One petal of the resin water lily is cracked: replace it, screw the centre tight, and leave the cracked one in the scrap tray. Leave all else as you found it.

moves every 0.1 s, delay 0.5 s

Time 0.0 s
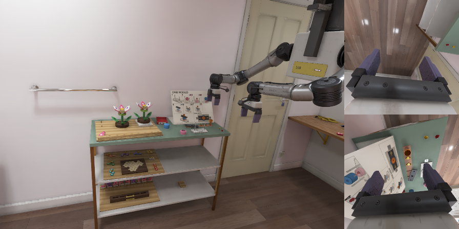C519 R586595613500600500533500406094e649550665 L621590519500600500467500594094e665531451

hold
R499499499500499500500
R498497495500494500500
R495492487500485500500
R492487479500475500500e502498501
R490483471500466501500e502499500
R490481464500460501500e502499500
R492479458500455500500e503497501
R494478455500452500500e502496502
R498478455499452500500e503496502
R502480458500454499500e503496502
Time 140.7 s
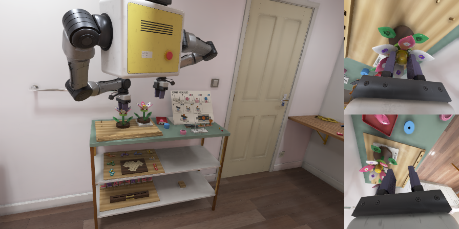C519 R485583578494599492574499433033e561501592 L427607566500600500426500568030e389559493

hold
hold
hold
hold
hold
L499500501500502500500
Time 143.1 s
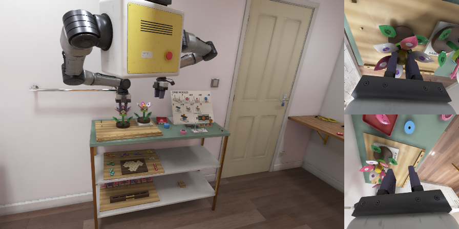C519 R485583578494599492574499433033e561502592 L427607566500600500599500516023e378540504

L501506499500559500500e502491506
L501506499500558500500e502491506
L501505499500558500500e502491506
L501504499500557500500e502492506
L501503499500552500500e502493505
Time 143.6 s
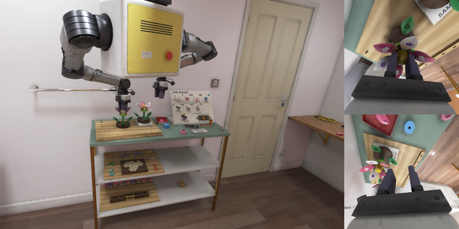C519 R485583578494599492574499433033e561501592 L427607566500600500563500422023e377533507

L501503499500542500500
L501502499500525500500
L501502499500510500500
hold
hold
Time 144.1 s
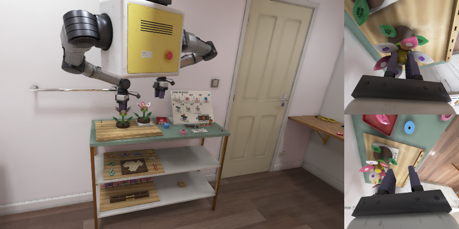C519 R485583578494599492574499433033e561502592 L427607566500600500467500406023e377527510

L501501499500500500510
L501500499500499500507
L501500499500491500500
L501500499500480500500
L500500500500464500500
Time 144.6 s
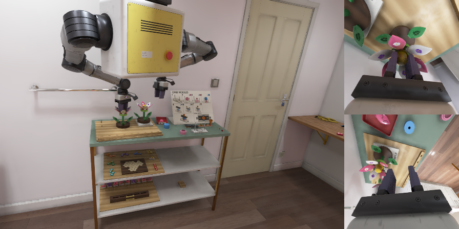C519 R485583578494599492574499433033e561501592 L427607566500600500440500420023e377526511

L500500500500450500500e499507496
L500500500500443500500
L500500500500442500500
L500500500500442500500e500511494
L500501500500442500500
L500500500500442500500
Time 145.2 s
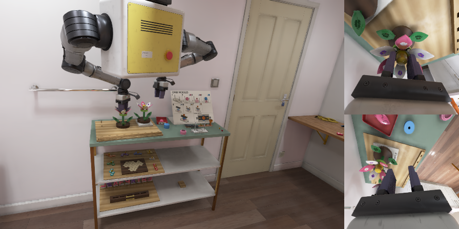C519 R485583578494599492574499433033e561501592 L427607566500600500484500401030e377529510

L500501500500442500500e502512494
L500500500500442500500
L500500500500442500500
L500501499500442500500e503513493
L500500500500442500500
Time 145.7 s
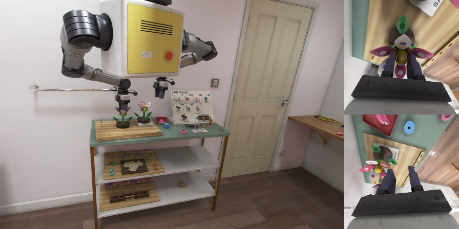C519 R485583578494599492574499433033e561502592 L427607566500600500577500436030e377535506

L500500501500442500500
L500500500500442500500
L500501500500442500500e505515492
L500500500500442500500
L500500500500442500500
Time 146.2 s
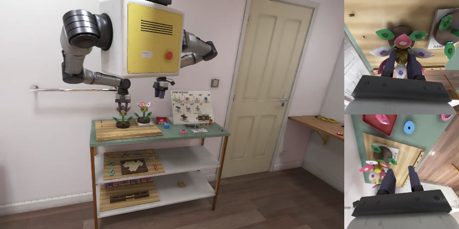C519 R485583578494599492574499433033e561501592 L427607566500600500594500534030e378541503

L500500499500442500500e509515491
L500501500500442501500
L500500500500443501500
L501500500500447500500
L501500500500454500500e517518489
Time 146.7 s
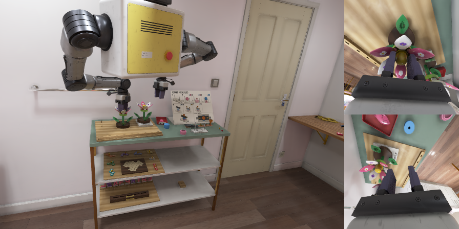C519 R485583578494599492574499433033e561502592 L427607566501600500518500598030e382550498

L500500500500472500500
L501501500500489500500
hold
L500500500
L500500500500501500470
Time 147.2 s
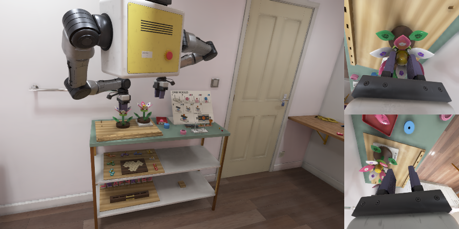C519 R485583578494599492574499433033e561501592 L427607566500600500430500571030e389559493

hold
L500500500
hold
hold
hold
hold
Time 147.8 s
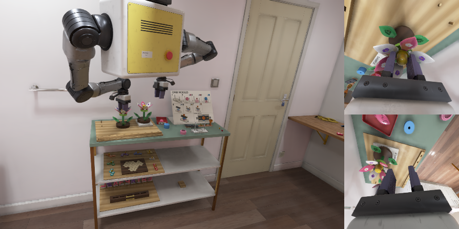C519 R485583578494599492574499433033e561501592 L427607566500600500423500564030e390560493

hold
L500500499500501500500
L500500499500509500500
L500501499500520500500
L500502500500536500500
L500503500500547500500
L500504500500540500500
L500505499500525500500
